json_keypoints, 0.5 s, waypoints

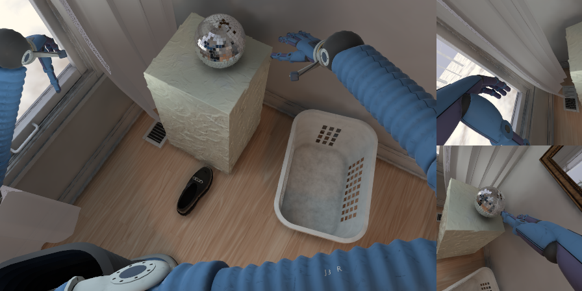R 510 -736 909, -1 1 -100, 100 -1 -1, 50, tips 78 101 99, 36 160 112, 6 172 118, -25 164 110. L 728 -74 897, -1 -1 -100, -100 0 1, 116, tips 15 27 139, 23 -111 142, 6 -111 142, -11 -111 137. Camera 19 -392 1713, 40 -8 -91, -26 -97 -2
{"right": {"points": [510.8, -736.7, 1029.3, 474.9, -735.1, 909.7, 544.4, -736.0, 909.0], "thumb": [77.5, 101.0, 98.5], "index": [35.7, 159.5, 112.1], "middle": [6.3, 171.5, 118.4], "ring": [-24.7, 164.2, 110.4]}, "left": {"points": [728.8, -72.6, 1017.1, 659.8, -73.6, 897.7, 796.0, -73.5, 896.7], "thumb": [15.1, 26.8, 138.8], "index": [23.1, -110.9, 142.2], "middle": [6.0, -110.8, 142.1], "ring": [-10.5, -111.5, 137.5]}}

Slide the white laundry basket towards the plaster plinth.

{"right": {"points": [495.9, -757.5, 997.0, 460.4, -731.3, 882.3, 511.9, -743.4, 876.0], "thumb": [77.1, 101.4, 98.5], "index": [33.5, 143.5, 126.7], "middle": [5.5, 154.5, 134.1], "ring": [-22.5, 146.7, 127.3]}, "left": {"points": [743.2, -90.8, 1004.7, 666.5, -115.9, 892.8, 802.2, -111.3, 881.7]}}
